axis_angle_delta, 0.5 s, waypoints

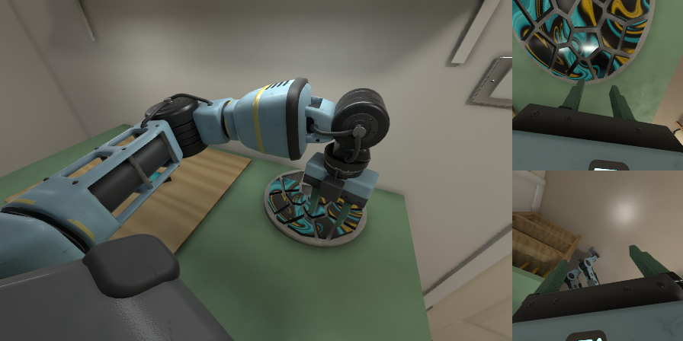R 307 -459 142, 0 0 -100, -50 -87 0, 110. L 506 117 99, 0 0 -100, 5 -100 0, 46. Base. Head 40 38. Camera 205 56 422, 60 51 -61, 64 -77 0

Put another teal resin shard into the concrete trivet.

right position: 0.0 0.0 0.0
left position: 0.0 0.0 0.0
base: -0.1 -0.9 0.0
